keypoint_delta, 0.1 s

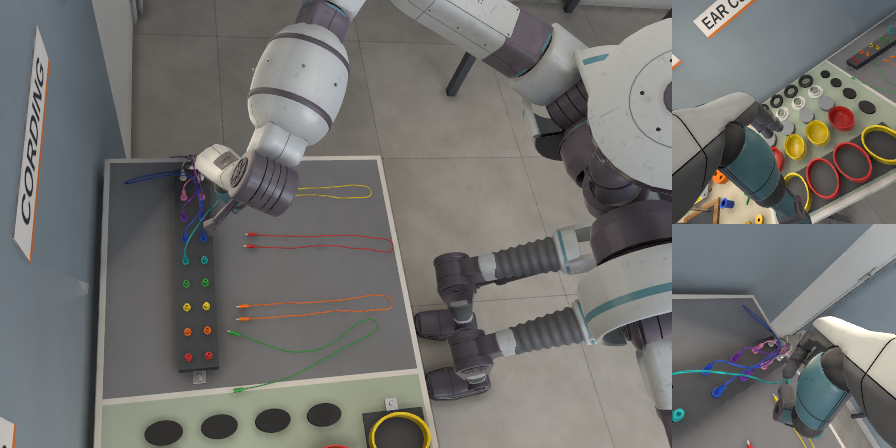R -23 995 564, 12 99 11, -61 -1 79, 2, tips 24 42 133, 27 74 136, 9 55 92. L 377 815 -38, 0 100 0, 99 0 11, 119, tips 21 14 152, 30 -130 154, 6 -130 154. Base. Camera 1068, 17 87 46, 98 -19 0

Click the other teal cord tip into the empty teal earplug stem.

R530504540456502465465502480t499501500i500500500m500500500 L500500499500501501500501501 B500500500
